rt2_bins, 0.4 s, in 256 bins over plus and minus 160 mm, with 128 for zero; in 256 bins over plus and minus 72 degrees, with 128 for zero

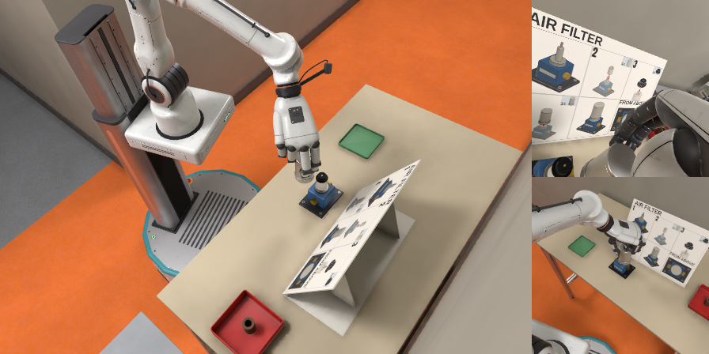R 564 -119 223, -2 0 -100, 55 -83 -1, 44, tips 21 32 176, 34 98 178, 9 98 178, -15 61 80, -31 60 73. Base. Camera 809 -790 1103, -29 53 -80, 92 38 -9

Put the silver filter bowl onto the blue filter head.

0 155 151 120 128 128 153 200 128 128 128 128 128 128 128 128 128 128 128 128 128 128 128 128 128 128
